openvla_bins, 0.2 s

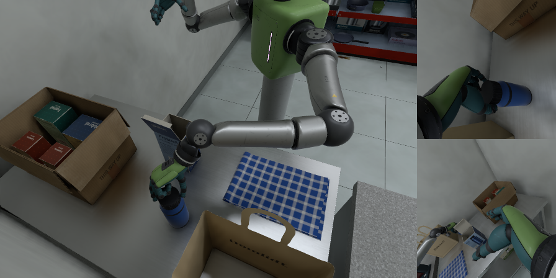R -144 -472 873, 29 91 -30, -96 29 -4, 96, tips 15 -12 123, 21 106 124, 4 106 125, -13 107 122, -28 104 102. L -114 163 672, 5 88 48, 99 -11 10, 43, tips 15 -8 125, 15 -87 126, 6 -44 73, -10 -40 65, -21 -39 59. Camera 783, -8 -63 -77

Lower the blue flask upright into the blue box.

128 128 128 128 128 128 255 128 128 128 128 128 128 128 128 128 128 128 128 128 128 128 128 129 128 128 128 128 90 128 136 127 128 123 127 128 128 129 128 128 129 128 128 129
